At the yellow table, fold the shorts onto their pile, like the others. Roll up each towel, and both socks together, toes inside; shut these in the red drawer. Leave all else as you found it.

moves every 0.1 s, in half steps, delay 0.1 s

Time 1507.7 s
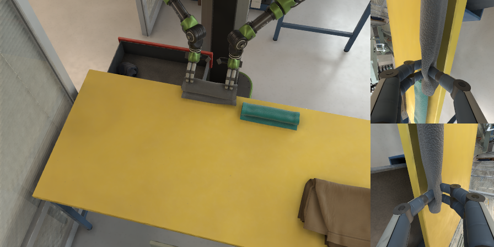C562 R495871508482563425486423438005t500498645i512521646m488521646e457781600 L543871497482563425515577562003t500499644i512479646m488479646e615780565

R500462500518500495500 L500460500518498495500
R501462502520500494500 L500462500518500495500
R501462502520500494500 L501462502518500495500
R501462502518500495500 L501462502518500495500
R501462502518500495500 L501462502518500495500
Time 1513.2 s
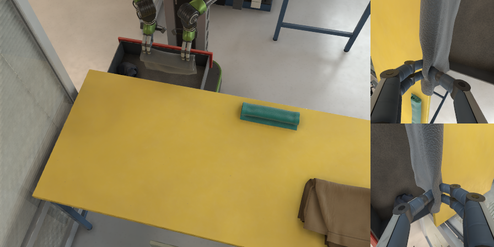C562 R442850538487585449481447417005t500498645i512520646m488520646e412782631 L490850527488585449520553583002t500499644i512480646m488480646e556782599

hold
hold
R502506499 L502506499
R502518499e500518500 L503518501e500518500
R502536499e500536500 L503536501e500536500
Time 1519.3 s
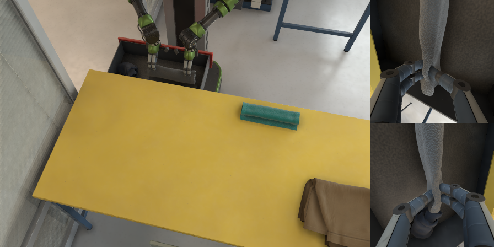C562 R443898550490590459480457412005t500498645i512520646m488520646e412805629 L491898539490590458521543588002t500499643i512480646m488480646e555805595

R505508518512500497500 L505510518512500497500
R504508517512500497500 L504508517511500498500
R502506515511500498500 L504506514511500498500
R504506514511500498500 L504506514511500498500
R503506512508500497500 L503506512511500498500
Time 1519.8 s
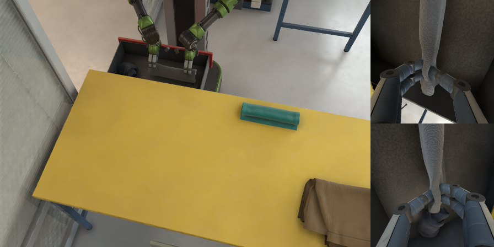C562 R444899553492593465479464409005t500498645i512520646m488520646e413805628 L492899542492593465521536591002t500499643i512480646m488480646e554805595

R502506511508500497500 L505506511508500497500
R501504509506500498500 L504504510506500498500
R503502508506500498500 L503504508506500498500
R502502506 L502502506
R500502504504500500500 L500502504
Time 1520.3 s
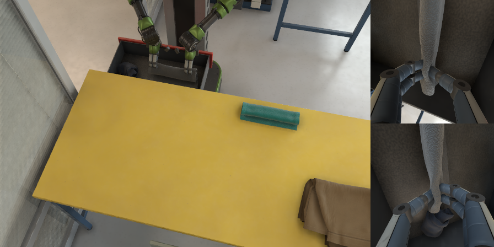C562 R445900555493595470478469407005t500498645i512520646m488520646e413805627 L493900544493595470522530593002t500499643i512480646m488480646e553805595

L499500503502500499500
L501500502
R501500502
hold
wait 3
R499500503
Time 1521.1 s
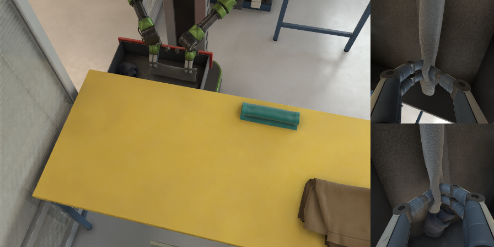C562 R445901556493596472478471407005t500498645i512520646m488520646e413806627 L493901545493596471522529593002t500499643i512480646m488480646e552805594

R499500503502500499500 L499500503502500499500
R500500504 L500500504
R500500504503500498500 L502500506504500500500
R502502506504500500500 L502502506
R503502508506500498500 L502502506504500500500
R503502508506500498500 L503502508506500498500
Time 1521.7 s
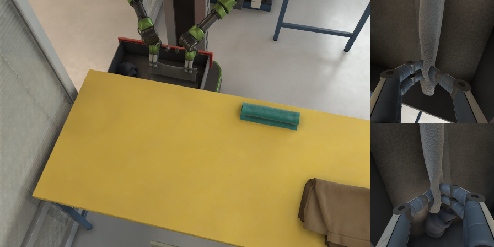C562 R445901557494596473478473406005t500498645i512520646m488520646e414806627 L493901545494596473522527594002t500499643i512480646m488480646e552806594

R501502509506500498500 L503502508506500498500
R502502511506500498500 L502502511506500498500
R502502511508500497500 L502502511506500498500
R502504511508500497500 L502502511508500497500
R502504511508500497500 L502504511511500498500
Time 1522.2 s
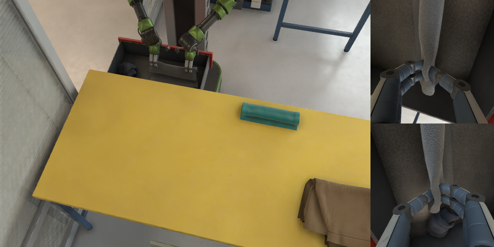C562 R445902559495597478478477405005t500498645i512520646m488520646e414806626 L493902547495597478522523595002t500499643i512480646m488480646e551806594

R503504512511500498500 L502504511511500498500
R503504512511500498500 L503504512511500498500
R504504510511500498500 L505504511511500498500
R502504511511500498500 L504504510511500498500
R503504508510500496500 L503504508510498496500
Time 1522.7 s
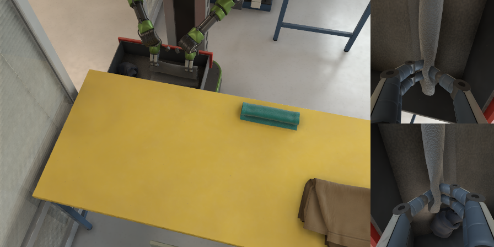C562 R446903561497599485478485404005t500498645i512520646m488520646e416807624 L494903550496599486522515596002t500499643i512480646m488481646e549806593

R501504509510500496500 L503504508510500496500
R501504509511500498500 L503504508510500496500
R501504509511500498500 L501504509511500498500
R503504508511500498500 L501504509511500498500
R503506508511500498500 L503506508511500498500
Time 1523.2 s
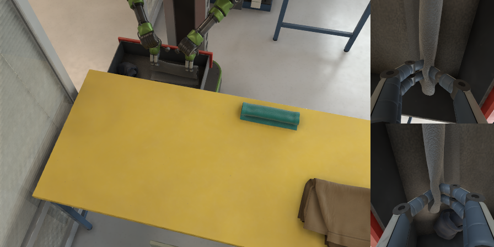C562 R446904563498600492477492403005t500498645i512520646m488520646e417807622 L494903552498600492522508597002t500499643i512480646m488481646e547807592

R503506508511500498500 L503506508511500498500
R502504506512500497500 L502504506511500498500
R502504506511500495500 L502504506511500498500
R500504504510500496500 L502504506510500496500
R500504504511500498500 L502504503510500496500
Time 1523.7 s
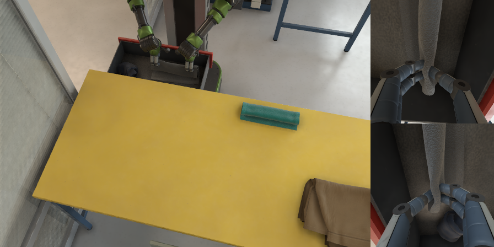C562 R447905564501600500477500403005t500498645i512520645m488520646e419808619 L495905553500600500523500597001t500499643i512481646m488481646e544808590

R499504503511500498500 L501504502510500496500
R500504500511500498500 L501504502511500498500
R500504500511500498500 L500504500511500498500
R499504498511500498500 L499504498511500498500
R499504498511500498500 L500504496511500498500
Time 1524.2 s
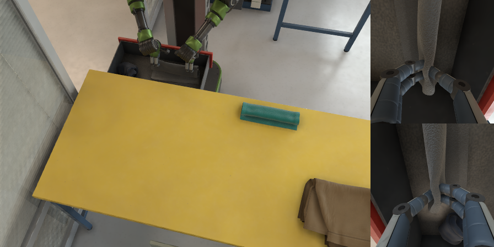C562 R447906565502600507477507403005t500498645i512520645m488520646e420808616 L495906553501600507523493597001t500499643i512481646m488481646e541808587

R500504496511500498500 L500504496510500496500
R498504494511500498500 L498504494510500496500
R498504494511500498500 L498504494510500496500
R497502492510500496500 L497502492511500498500
R497502492510500496500 L499502491511500498500
